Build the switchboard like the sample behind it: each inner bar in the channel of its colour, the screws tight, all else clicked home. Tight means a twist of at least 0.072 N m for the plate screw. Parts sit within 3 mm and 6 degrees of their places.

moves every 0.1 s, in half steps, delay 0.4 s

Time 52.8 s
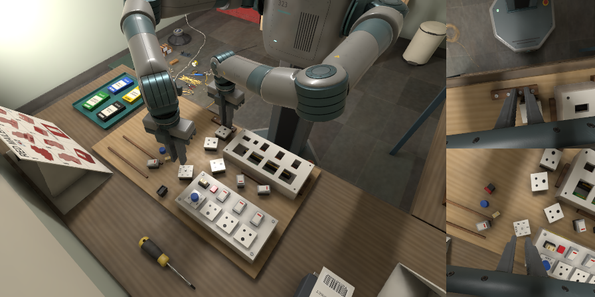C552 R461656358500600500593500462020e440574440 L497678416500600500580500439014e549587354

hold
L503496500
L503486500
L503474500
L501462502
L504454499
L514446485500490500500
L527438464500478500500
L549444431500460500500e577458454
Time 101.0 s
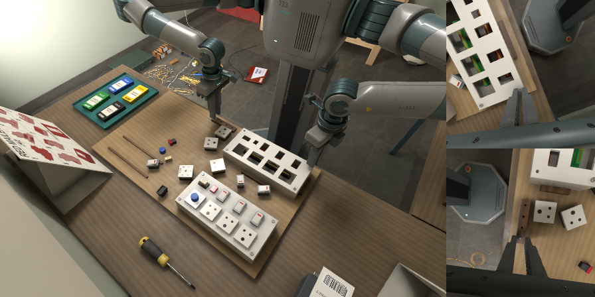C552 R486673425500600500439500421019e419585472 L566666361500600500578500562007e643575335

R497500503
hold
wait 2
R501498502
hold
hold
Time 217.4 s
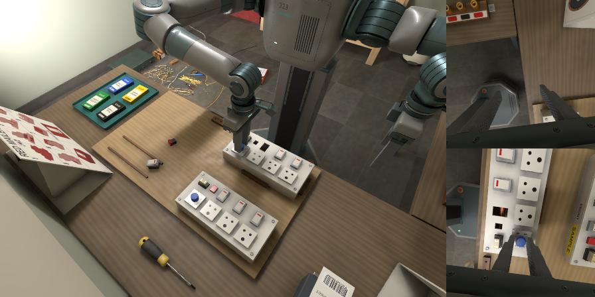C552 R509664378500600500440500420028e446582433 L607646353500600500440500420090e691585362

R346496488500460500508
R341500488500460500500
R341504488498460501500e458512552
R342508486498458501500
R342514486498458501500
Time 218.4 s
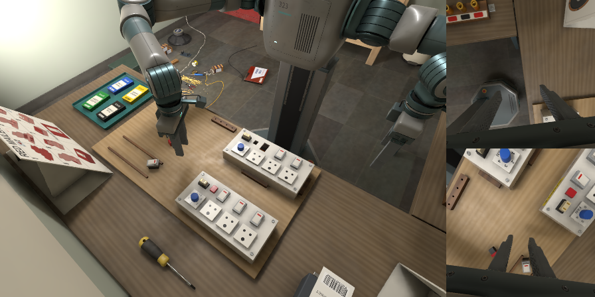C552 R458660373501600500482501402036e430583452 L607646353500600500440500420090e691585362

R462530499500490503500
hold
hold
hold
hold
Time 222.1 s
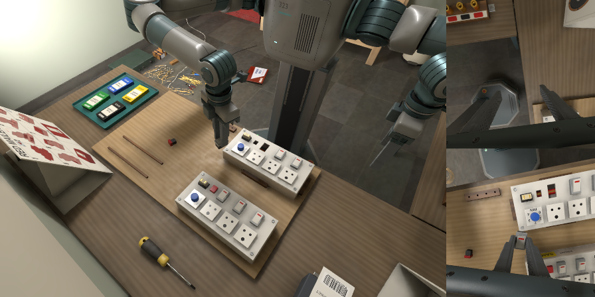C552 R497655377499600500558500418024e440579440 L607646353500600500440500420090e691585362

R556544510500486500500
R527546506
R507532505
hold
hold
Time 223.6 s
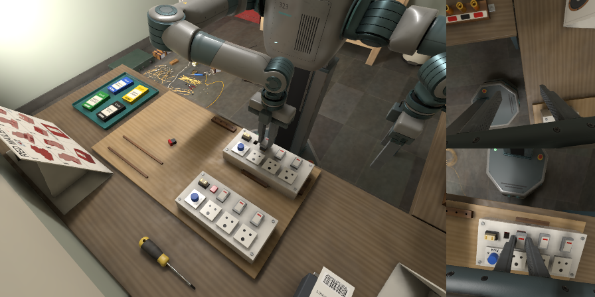C552 R530664381500600500580500440024e458584423 L607646353500600500440500420090e691585362

R500518503
R500520503
R500526503
R500530503
R500536503
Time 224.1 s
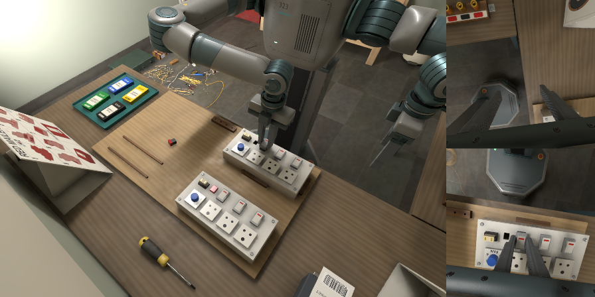C552 R530665381500600500580500440024e458585423 L607646353500600500440500420090e691585362

R500542503
R500538503
R500536503
R500526503
R500516503
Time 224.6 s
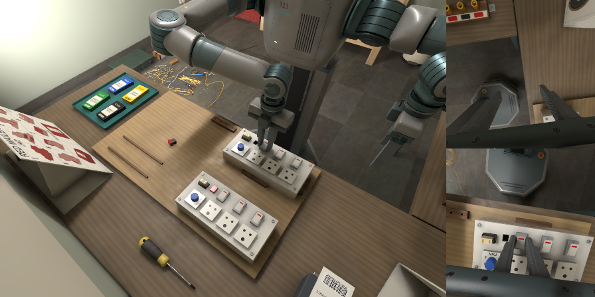C552 R530668381500600500580500440024e458587423 L607646353500600500440500420090e690585362

R500508503
R500502503
R500500503
hold
hold
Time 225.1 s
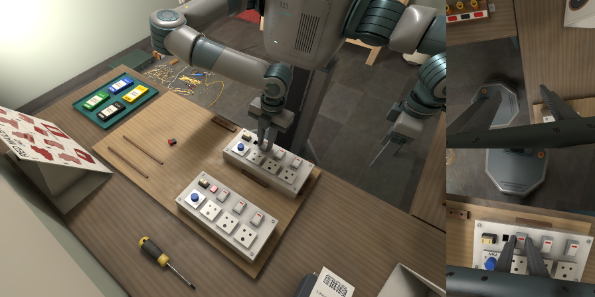C552 R530668381499600499580500440024e458588423 L607646353500600500440500420090e690585361

R500500503502500499510
R500500503502500499506
R500496503
R500478503
R495458504
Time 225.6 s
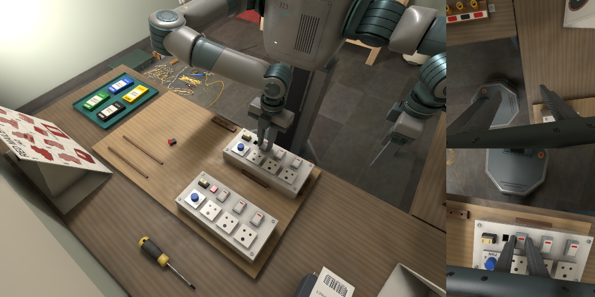C552 R530668381499600499580500440030e458587423 L607646353500600500440500420090e690585361

R468448509502502496500
R435450517506506489500e443478547
R395466523511512482500
R368482528514516477500
R352496531519516476500
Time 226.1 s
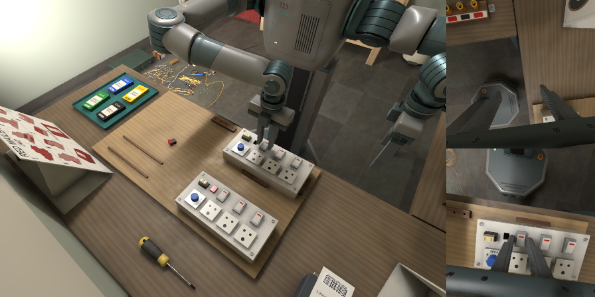C552 R530665381500600500580500440030e457586423 L607646353500600500440500420090e691585361

R348500532519516476500
R348502532520516477500
R348506532520516477500
R348510532520516477500e451530577
R346512531521516479500e465528560
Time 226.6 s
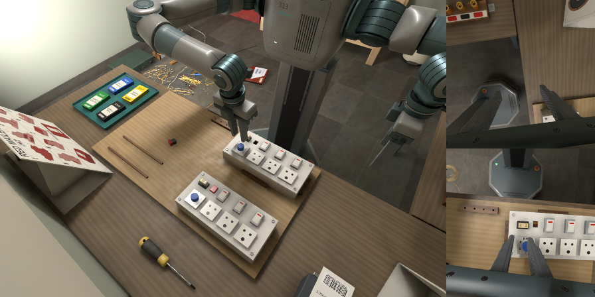C552 R505659385515599509573495432030e439586439 L606646353500600500440500420090e690585361

R346518531521516479500e476528545
R350524532521516482500e485528526
R366530529520514483500
R386536525517510486500
R422540517512506489500
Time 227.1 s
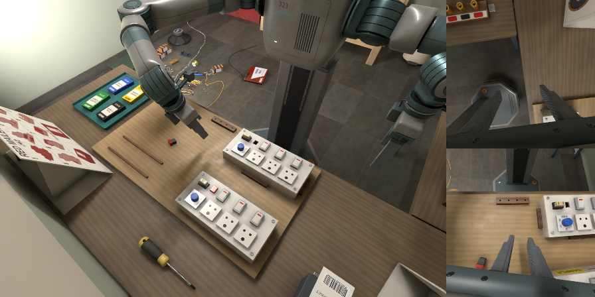C552 R472661391533592520564494423030e426593458 L606646353500600500440500420090e691584362

R452540512507504496500
R480528507
hold
hold
hold
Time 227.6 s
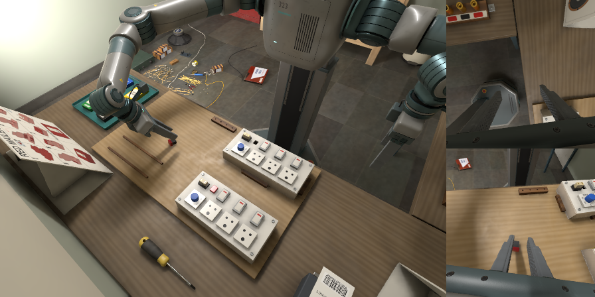C552 R448668396547584528556496417030e424600462 L606646353500600500440500420090e691585362

hold
R498518501500500500500
R498534501
R498538501
R498530501
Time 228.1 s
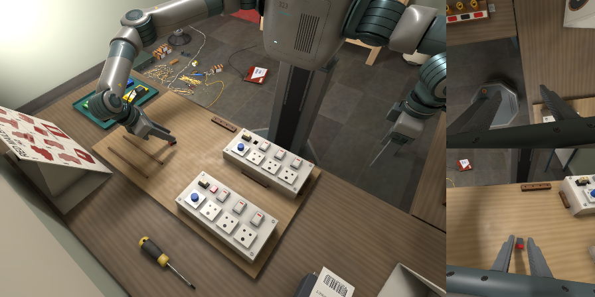C552 R446671397546584529556498417030e425602461 L607646353500600500440500420090e691585362

R500518503
R500512503
R500506503
R500504503
hold
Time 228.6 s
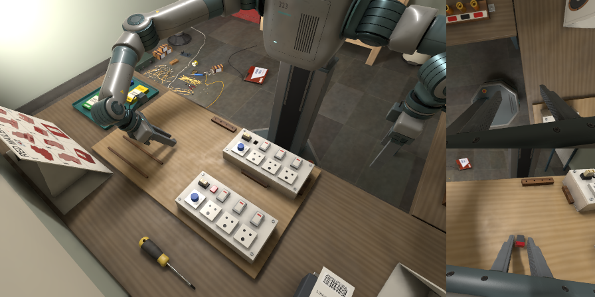C552 R446677396546584529556498417030e426605460 L606646353500600500440500420090e691585362

R500500503500500500470
hold
hold
hold
R500494503
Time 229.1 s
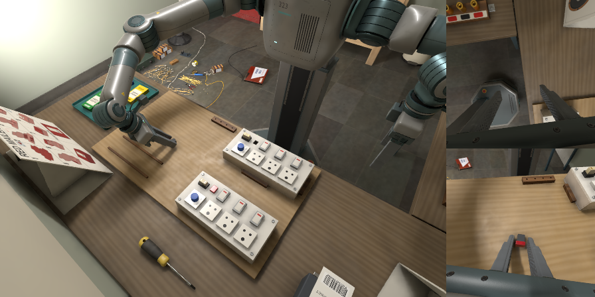C552 R446679397546584529556498417030e426606460 L606646353500600500440500420090e691585362

R500480503
R500464503497500503500
R497466500491500514500
R492478497482500529500
R488492492473502542500
R485496489465502549500e474454549
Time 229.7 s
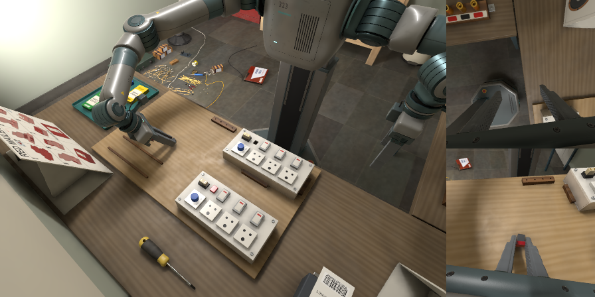C552 R446677397546584529556498417020e426606460 L606646353500600500440500420090e691585362

R485498489462500551500
R484498488464500553500
R485498489464500553500
R484496488464500553500
R484496488464500553500
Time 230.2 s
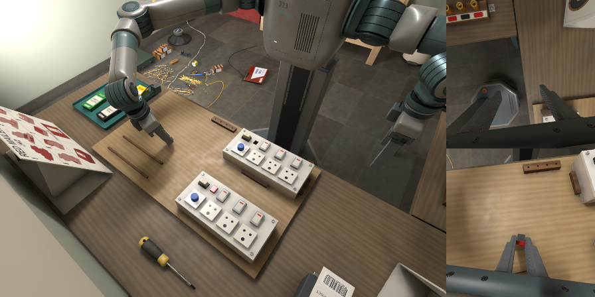C552 R443674395523596514556499417020e421598468 L607646353500600500440500420090e691585362

R484496488464500553500
R487494488464500553500
R487492488464498553500
R487492488464498553500
R487492488464500553500
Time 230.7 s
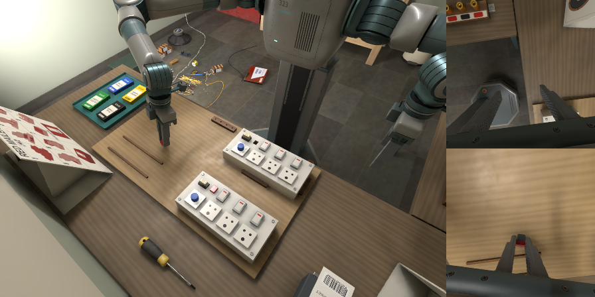C552 R440674392483598488556500417020e418592476 L607646353500600500440500420090e691584362

R488494489467500547500
R492498491472500541500
R496510495481500527500e512530474
R497522500
R498522501
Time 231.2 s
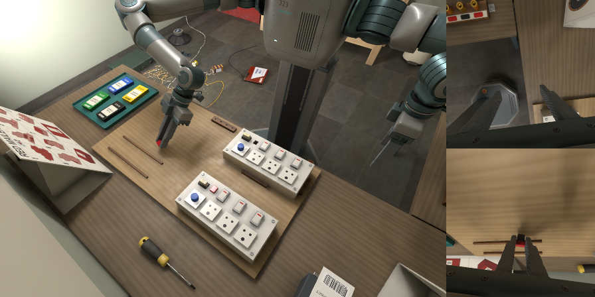C552 R437673389449578465557500418020e418595475 L607646353500600500440500420090e691584362

R498516501498500501500
hold
R500502503500500500510
R500500503
hold
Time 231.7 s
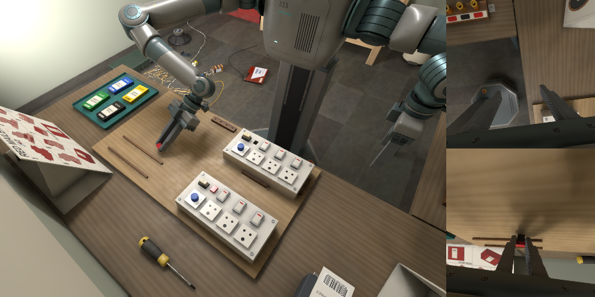C552 R436676388437565457557500418020e420601471 L607646353500600500440500420090e691584362

hold
hold
R500494503
R500488503
R500476503
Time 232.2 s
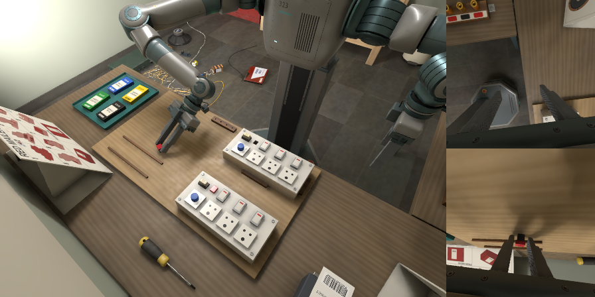C552 R436677388437565457557500418030e421602471 L607646353500600500440500420090e691584362

R500464503
R500452503
R500448503
R500460503
hold
hold
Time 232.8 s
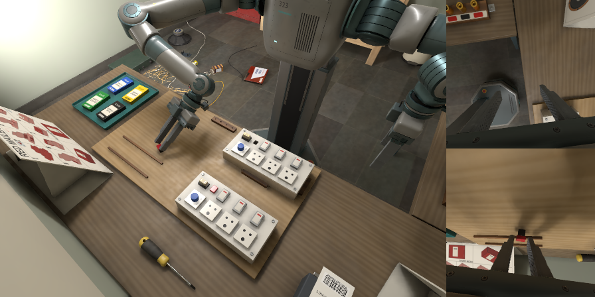C552 R436673388437565457557500418030e420600471 L607646353500600500440500420090e691584362

hold
hold
R498502501506500492509
R498504501513500481500
R496506501521500469500
R497510503528500459492
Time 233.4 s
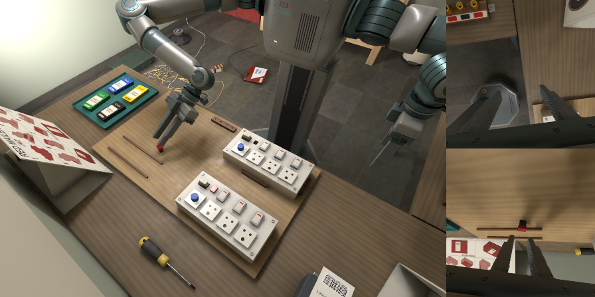C552 R436667388437565457557500418030e420596472 L606646353500600500440500420090e691584362

R498510504533500450500
R501508502536500447500
R503506500536500444500
R503504500535500446500
R504502502530500450500
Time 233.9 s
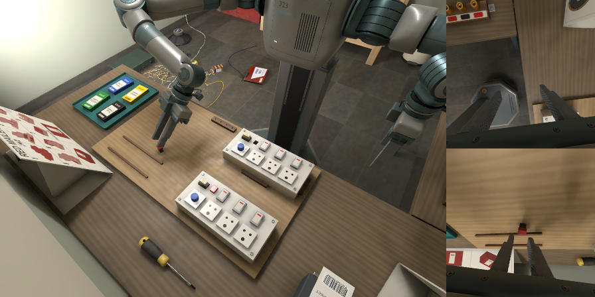C552 R435669388451581467556501417031e419592474 L607646353500600500440500420090e691584362

R504500505529500457500
R504498505521500466500
R503498503516500476500
hold
hold
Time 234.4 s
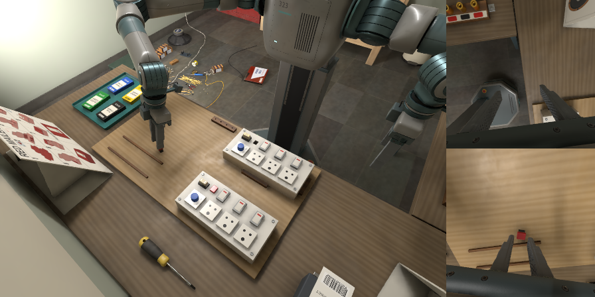C552 R436671388486599491557500418031e419589474 L606646353500600500440500420090e691584362

hold
hold
R500508506500502500500
R500518506
R500522506
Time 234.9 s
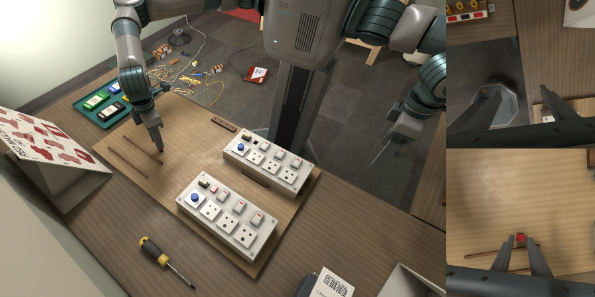C552 R436670388500600500557500418031e420590471 L606646353500600500440500420090e691584362

R500520503
R500516503
R500512503
hold
R500504503
hold
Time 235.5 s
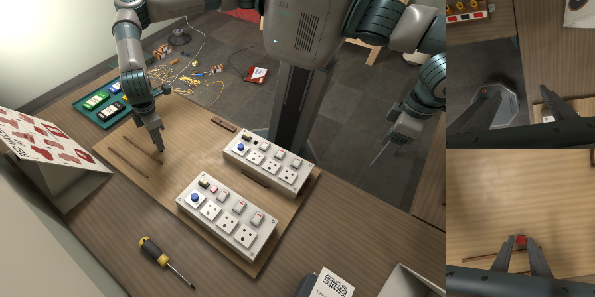C552 R436674388500600500556500417031e420592471 L606646353500600500440500420090e691584362

R501500502500500500468
hold
hold
R500498503
R500494503
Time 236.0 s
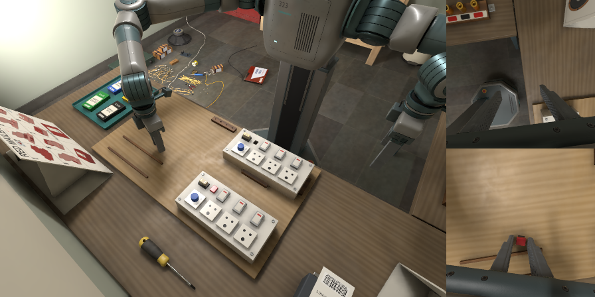C552 R436676388500600500556500417031e420593471 L606646353500600500440500420090e691584362

R501478504
R508456503500504500500
R540436503500516500500
R576424502500532500500e508454485
R615428501500546500500e516452467
R640440500500558500500
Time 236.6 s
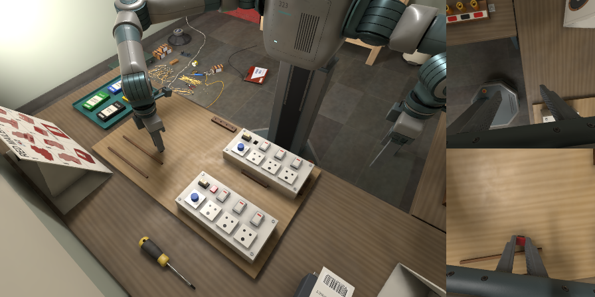C552 R436675388500600500556500417020e420593470 L606646353500600500440500420090e691584362

R654456501502564499500
R660468501500566497500
R663474501500568497500
R664480500499568498500
R666484501499568498500e563480408
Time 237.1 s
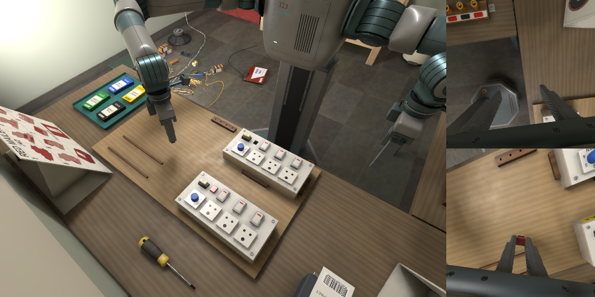C552 R453661388499600500534500406020e422584466 L607646353500600500440500420090e691585362

R666488501499568498500e572478406
R666492501500570497500e579480405
R660498501500568497500
R637512502502558499500
R605528502500546500500
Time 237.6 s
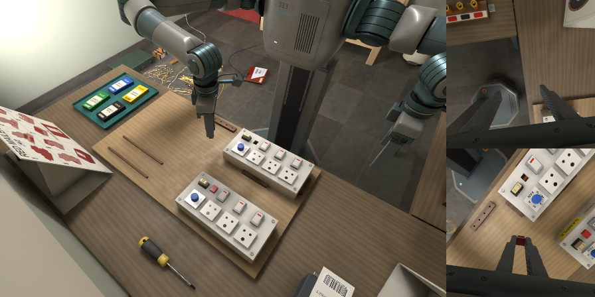C552 R488656387499600500486500401020e432579450 L607646353500600500440500420090e691585362

R564540503499528498500
R528544502
R507530505
R500516503
hold
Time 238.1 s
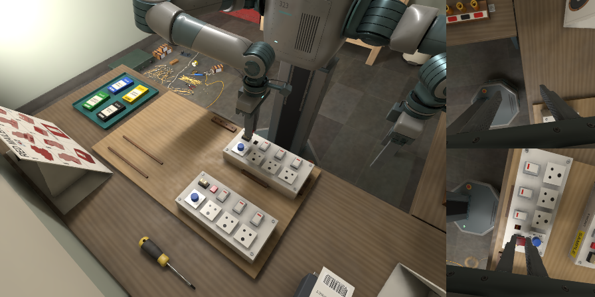C552 R519657386499600501444500417020e449576431 L607646353500600500440500420090e691584362

hold
hold
hold
hold
R501498502500498500500
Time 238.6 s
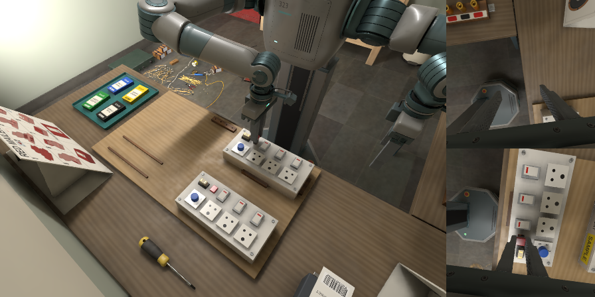C552 R523663386500600500439500421020e451580429 L606646353500600500440500420090e691584362

R501498502
R501500502
R500502503
R500504503
R500504503
R500504503
R500508503
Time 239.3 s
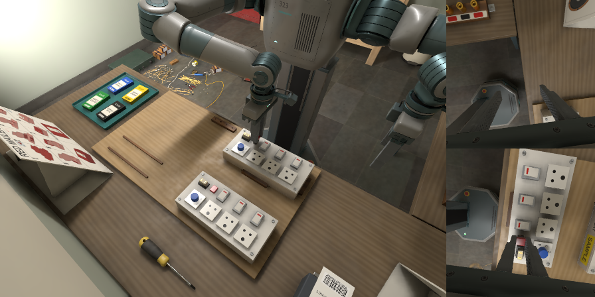C552 R523663386500600500440500420020e451580428 L607646353500600500440500420090e691584362

R500512503
R500520503
R500528503
R500536503
R500546503
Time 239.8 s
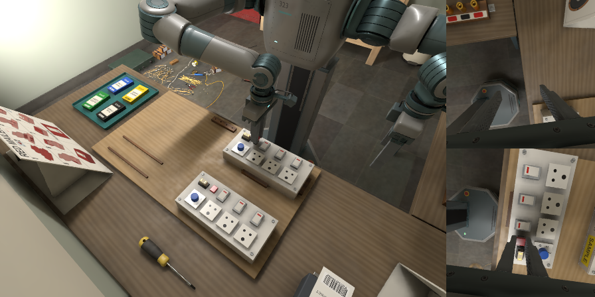C552 R523664386500600500440500420020e451581428 L607646353500600500440500420090e691584362

R500558503
R500566503
R500562503
R498550504
R498500501500500500500 L498498501
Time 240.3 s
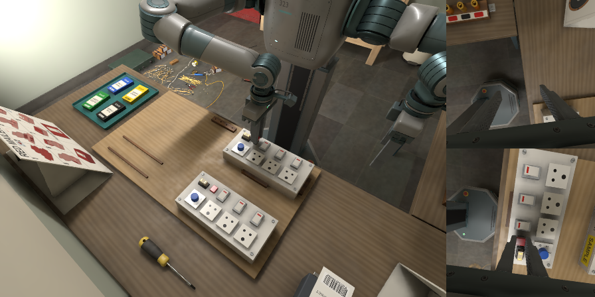C552 R523665386500600499440499420021e451582428 L607646353500600500440500420090e690584361

hold
hold
hold
hold
R498500501498500501510
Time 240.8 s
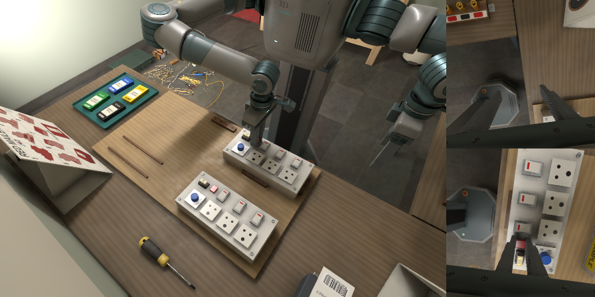C552 R523669386500600500440500420020e451585428 L606646353500600500440500420090e690584361

R498500501498500501508
hold
hold
hold
R498498501
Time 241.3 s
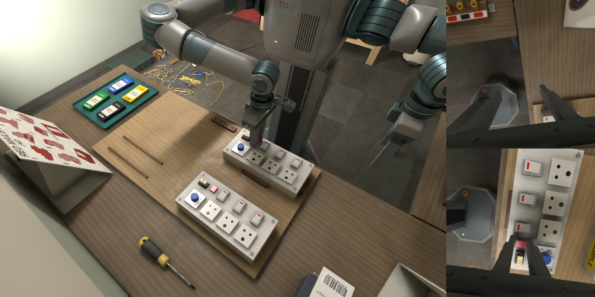C552 R523669386500600500440500420030e451585428 L607646353500600500440500420090e691584362

R498492501
hold
R500492503
hold
hold
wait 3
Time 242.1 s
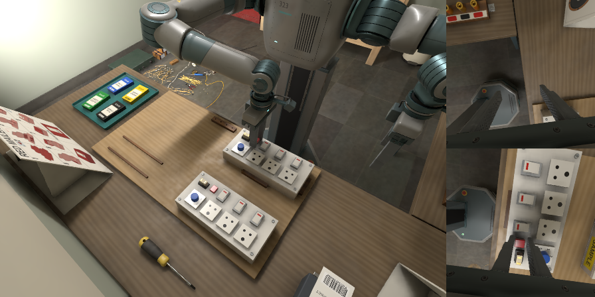C552 R523668386499600500440499420028e451584428 L606646353500600500440500420090e691584362

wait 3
R498488504
R498476504
R500472503
R500476503
hold
R500492503
hold
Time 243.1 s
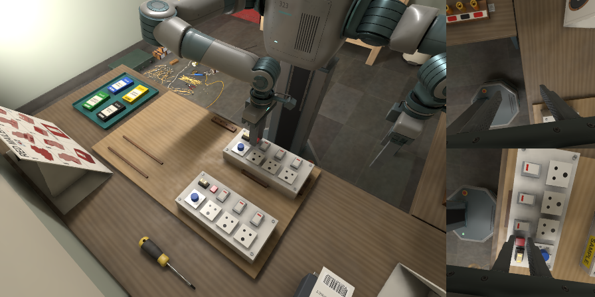C552 R523666386499600500440499420028e451583428 L606646353500600500440500420090e691584362

R500498503500500500472
hold
hold
hold
hold
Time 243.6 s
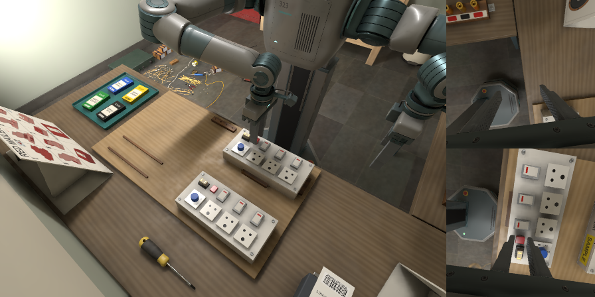C552 R523664386499600500440499420025e451581428 L606646353500600500440500420090e691584362

R500504503
R500510503
R500516503
R500518503
R500520503
R500526503
R500530503
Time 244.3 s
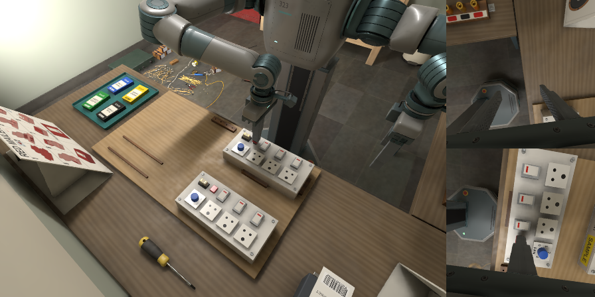C552 R523665386499600500440499420000e451582428 L607646353500600500440500420090e691584362

R500534503
R500528503
hold
R500520503
R500512503
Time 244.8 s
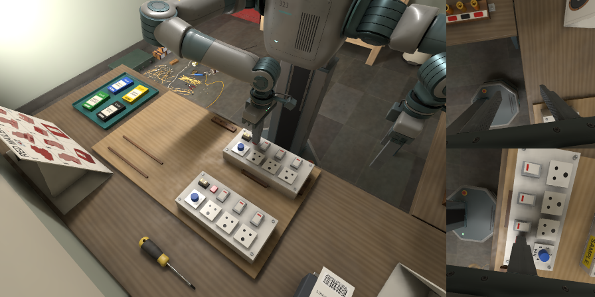C552 R523667386499600499440499420000e451583428 L607646353500600500440500420090e691584362

R500502503
R500490503
R500478503
R500468503499500498500
R501472504
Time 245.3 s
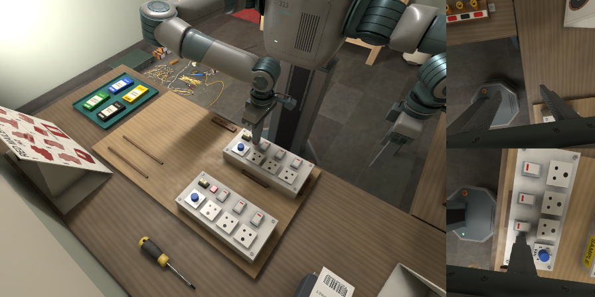C552 R523667386499600500440499420000e451584428 L607646353500600500440500420090e690584361

hold
hold
hold
hold
hold
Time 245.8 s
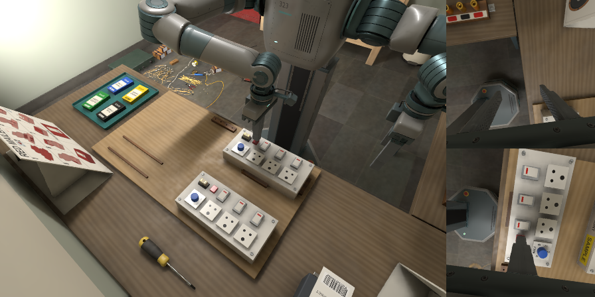C552 R523663386500600500440500420000e451581429 L607646353500600500440500420090e691584362

R504482510
R513466521
R535460552
R557466583e516470491
R570480601e530474482
R570488601500500500540
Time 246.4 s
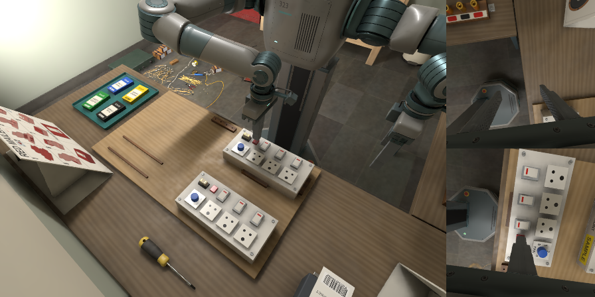C552 R523662386500600500440500420000e451581429 L606646353500600500440500420090e691584362

R557494583500500500540
R541498562502500499540
R523500536502500499540
R510500518502500499540
R504498507500500500516
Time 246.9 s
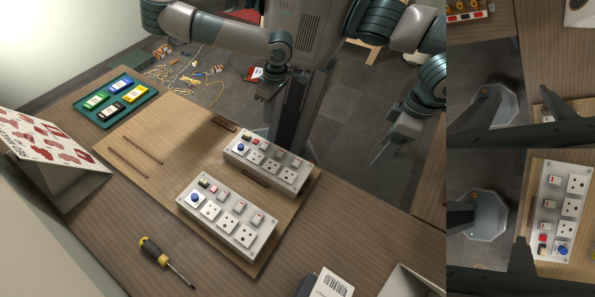C552 R534656401500600499440499420003e454574427 L607646353500600500440500420090e691584362

R501498504
hold
hold
hold
hold
